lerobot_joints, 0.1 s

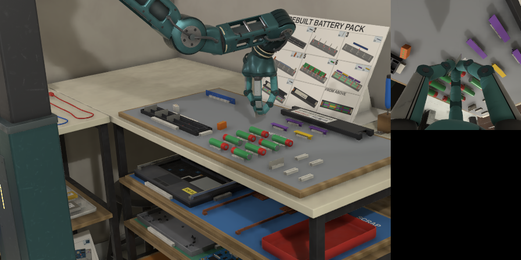R joints 13 37 58 36 -111 75, 544 -54 79, -4 -4 -100, 20 -98 3, 1, tips 0 -10 153, 8 4 152, -7 4 152. Torso joints 776. Base. Camera -549 -1343 594, 53 79 -32, 81 -58 -6
{"j1.pos": 13.1, "j2.pos": 37.4, "j3.pos": 58.1, "j4.pos": 35.9, "j5.pos": -111.2, "j6.pos": 75.3, "grip.pos": 1, "thumb_x.pos": 0.0, "thumb_y.pos": -9.8, "thumb_z.pos": 153.3, "index_x.pos": 7.5, "index_y.pos": 4.3, "index_z.pos": 152.2, "middle_x.pos": -7.2, "middle_y.pos": 4.2, "middle_z.pos": 152.0, "t1.pos": 776.5, "forward.pos": 0.0, "left.pos": 0.0, "turn_left.pos": 0.0}

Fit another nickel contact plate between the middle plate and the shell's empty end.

{"j1.pos": 8.3, "j2.pos": 28.0, "j3.pos": 74.3, "j4.pos": 41.0, "j5.pos": -109.9, "j6.pos": 91.6, "grip.pos": 0, "thumb_x.pos": 0.0, "thumb_y.pos": -4.7, "thumb_z.pos": 151.0, "index_x.pos": 4.7, "index_y.pos": 0.4, "index_z.pos": 150.2, "middle_x.pos": -4.2, "middle_y.pos": 0.2, "middle_z.pos": 149.0, "t1.pos": 776.5, "forward.pos": 0.0, "left.pos": 0.0, "turn_left.pos": 0.0}
